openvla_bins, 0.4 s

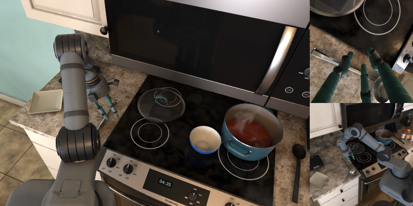R -207 53 1162, 29 73 62, 76 23 -62, 45. Base. Camera 971, 3 -68 -73

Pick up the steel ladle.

85 108 168 110 96 98 90 128 128 128
